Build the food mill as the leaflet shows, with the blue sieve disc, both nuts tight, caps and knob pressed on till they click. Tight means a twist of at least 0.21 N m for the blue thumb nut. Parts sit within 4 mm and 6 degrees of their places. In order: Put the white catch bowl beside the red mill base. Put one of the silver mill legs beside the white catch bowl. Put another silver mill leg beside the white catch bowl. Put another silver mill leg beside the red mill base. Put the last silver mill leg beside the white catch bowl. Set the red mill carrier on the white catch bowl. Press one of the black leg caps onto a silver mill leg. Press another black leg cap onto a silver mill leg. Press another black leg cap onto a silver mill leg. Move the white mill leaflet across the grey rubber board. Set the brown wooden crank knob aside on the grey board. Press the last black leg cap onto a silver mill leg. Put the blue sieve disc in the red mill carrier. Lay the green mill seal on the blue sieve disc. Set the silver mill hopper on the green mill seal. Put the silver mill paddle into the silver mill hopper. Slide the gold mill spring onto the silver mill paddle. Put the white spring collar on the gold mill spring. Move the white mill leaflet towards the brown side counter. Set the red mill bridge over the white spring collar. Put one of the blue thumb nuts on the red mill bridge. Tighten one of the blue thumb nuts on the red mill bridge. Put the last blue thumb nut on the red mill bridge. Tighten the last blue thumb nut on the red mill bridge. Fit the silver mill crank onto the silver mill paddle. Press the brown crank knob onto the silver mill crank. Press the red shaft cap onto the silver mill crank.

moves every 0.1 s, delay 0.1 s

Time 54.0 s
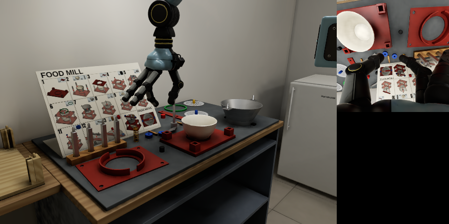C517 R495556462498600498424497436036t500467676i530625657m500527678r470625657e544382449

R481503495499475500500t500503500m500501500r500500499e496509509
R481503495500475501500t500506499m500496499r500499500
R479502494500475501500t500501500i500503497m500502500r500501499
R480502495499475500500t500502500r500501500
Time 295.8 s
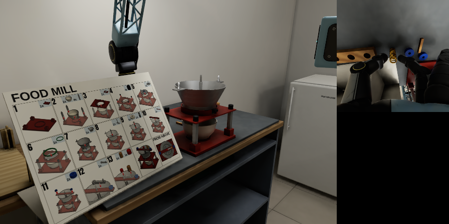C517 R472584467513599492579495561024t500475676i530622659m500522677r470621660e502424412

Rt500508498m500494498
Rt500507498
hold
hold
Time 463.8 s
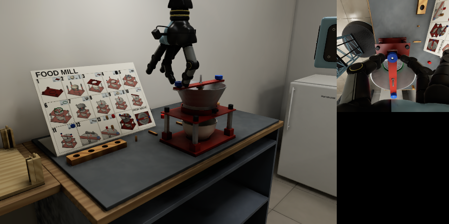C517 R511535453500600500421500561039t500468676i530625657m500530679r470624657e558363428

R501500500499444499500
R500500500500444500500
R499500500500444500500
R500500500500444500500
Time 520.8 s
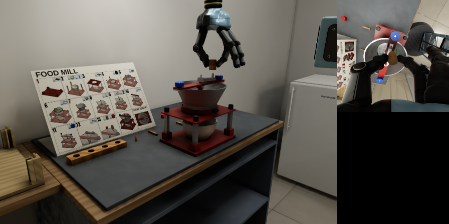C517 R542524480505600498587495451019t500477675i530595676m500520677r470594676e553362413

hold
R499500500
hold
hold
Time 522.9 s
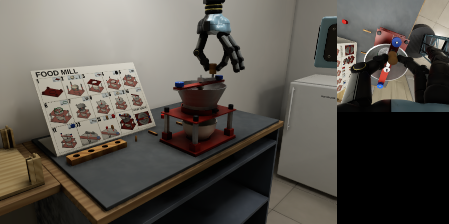C517 R543529483505600500587496451019t500477675i530595676m500520677r470594676e550365418

R500505500
R500506500
R500506500
R500506499
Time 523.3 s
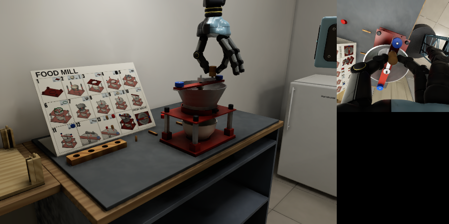C517 R543531483505600500587496451019t500477675i530595676m500520677r470594676e549366419

R500505499
R500499500
R500499500
hold
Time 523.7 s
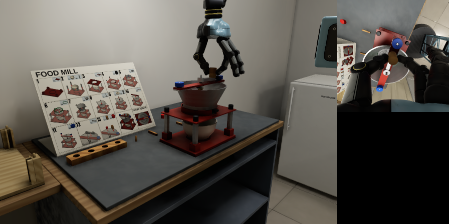C517 R543531484505600500587496451019t500477675i530595676m500520677r470594676e549367420

hold
hold
hold
Rt500513495m500480492
Rt500503499m500495499
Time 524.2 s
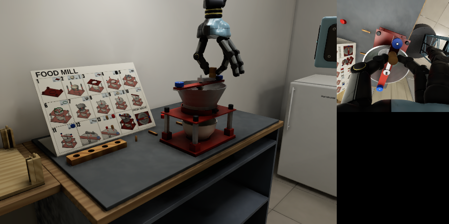C517 R543532483505600500587496451019t500477675i530595676m500520677r470594676e549367420

Rt500499500m500501500
hold
Rt500499500
Rt500499500m500500499
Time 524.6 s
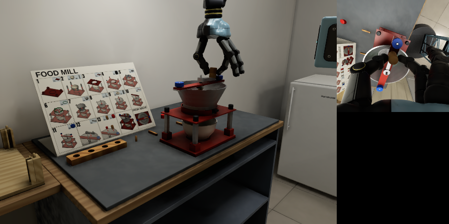C517 R543532483505600500587496451023t500476675i530595676m500523678r470594676e549367420

Rt500496500m500502500
Rt500493500i500512494m500506500r500513494
Rt500493500i500517491m500506500r500517491
Rt500496500i500517490r500517490
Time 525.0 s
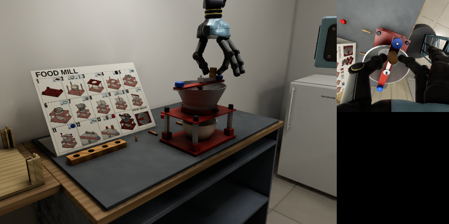C517 R543532483505600500587496451031t500471675i530600673m500526678r470601674e548367420

R500498500t500499501i500516489r500516489
R500494500i500514490r500514490
R500489500i500510492m500500501r500511492
R501485499i500506495
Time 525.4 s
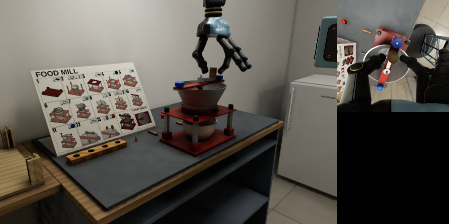C517 R543529483505600500587496451037t500469676i530622659m500529678r470623659e550365418

R500483505r500502498
R497485520
R495493535500500500500r500502498
R492506545r500503497
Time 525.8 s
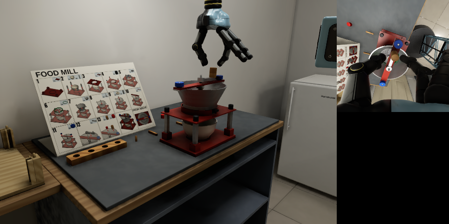C517 R542523491505600500587496451036t500469676i530625657m500529678r470622659e550365419

R489516549500500501500
R486523549
R483525547r500504496
R478526544
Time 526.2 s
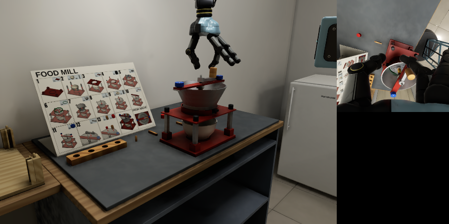C517 R536531509504600499587496451036t500469676i530625657m500529678r470622659e543374431

R472527540501500502500
R467527535
R463527531
R458527525
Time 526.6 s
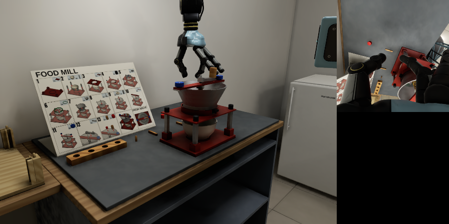C517 R521544527503600499587496451036t500469676i530625657m500529678r470622659e531394446

R456528521501500502500
R457532517
R461537513
R466543509
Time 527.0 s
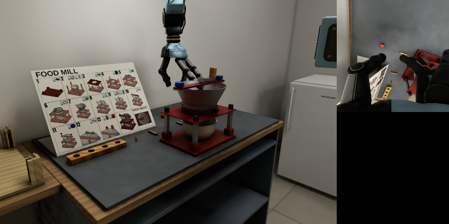C517 R505555534503600499587497451036t500469676i530625657m500529678r470622659e524407451

R473546507
R483547505
R491543502
R496534500
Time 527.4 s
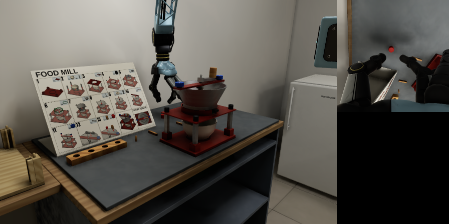C517 R495577537503600499587497451036t500469676i530625657m500529678r470622659e516428458

R498523499
R500512499500500501500
hold
hold
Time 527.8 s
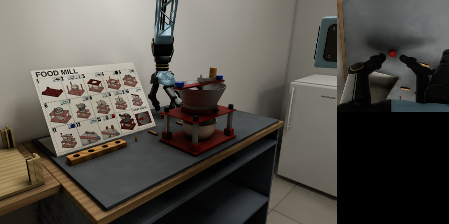C517 R495584537502600499587498451036t500469676i530625657m500529678r470622659e516433459

R500500500
hold
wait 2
R500508499
R499516499
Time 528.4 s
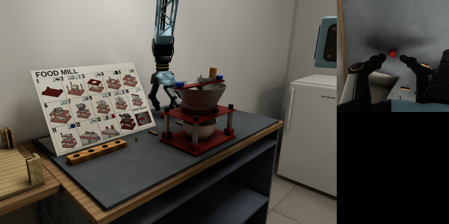C517 R495584537502600499587498451036t500469676i530625657m500529678r470622659e516433460

R499519499
R499515500
R500509500
hold
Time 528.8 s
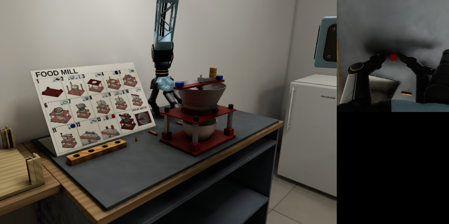C517 R494591537502600499587498451036t500470676i530625657m500529678r470622659e515438461

Rt500499500
hold
R501501499t500501500m500497499r500503498
R501500499t500504500m500494499
R501499500m500495500
